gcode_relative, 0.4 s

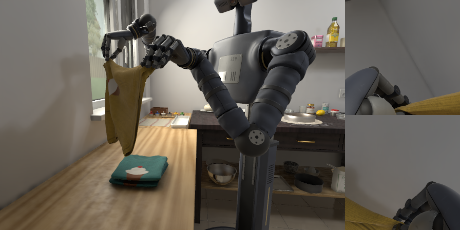R 545 -241 1297, 32 -20 -93, 95 0 33, 0, tips 15 40 125, 21 53 126, 2 48 126, -13 47 122, -28 49 109. L 537 117 1249, 78 25 -58, -50 -31 -81, 0, tips 15 -37 124, 21 -50 126, 5 -49 126, -13 -47 122, -28 -49 109. Base. Camera 746 586 1206, -51 -84 -17, -86 52 0

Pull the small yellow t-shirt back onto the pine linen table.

T1 G91 G1 X-3.0 Y-3.7 Z-17.4 A-0.2 B-0.5 C0.0 S0.0
T2 G91 G1 X1.6 Y-1.3 Z14.1 A4.4 B1.7 C-1.8 S0.0
